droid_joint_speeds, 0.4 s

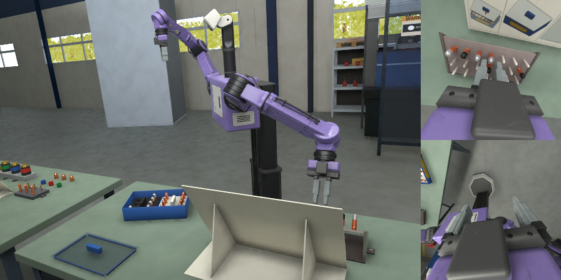R joints 170 41 55 88 34 -159 112, 353 -234 1441, 0 0 -100, 0 -100 0, 94. L joints 131 60 -96 92 124 -80 -89, -7 773 990, 32 38 -87, 77 -64 0, 20. Torso joints 834. Base. Camera 482 1618 1478, -17 -95 -27, -98 20 -8

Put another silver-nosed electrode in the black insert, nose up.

[0.00, 0.00, 0.00, 0.00, 0.00, 0.00, 0.00, 0.00, -0.04, 0.10, 0.19, -0.14, -0.05, 0.20, -0.06, 0.79, 0.000, 0.000, 0.000, 0.000]
